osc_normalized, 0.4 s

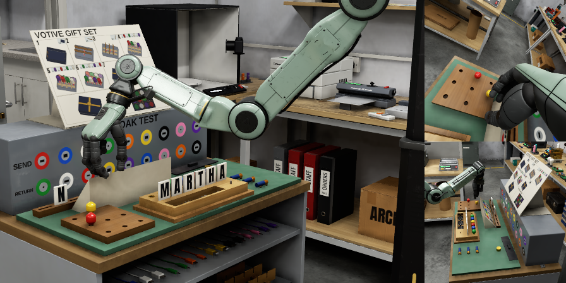R 639 263 146, -14 -12 -98, 35 92 -16, 32, tips 19 31 149, 31 82 150, 9 82 150, -13 48 79. Base. Camera -462 1568 627, 51 -83 -24, -85 -52 1

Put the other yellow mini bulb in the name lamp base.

[0.104, 0.307, -0.223, 0.016, 0.054, 0.265, 0.45, 0.000, 0.000, 0.000, 0.000, 0.000, 0.000, 0.000, 0.000, 0.000, 0.000, 0.000, 0.000, 0.000, 0.000, 0.000]
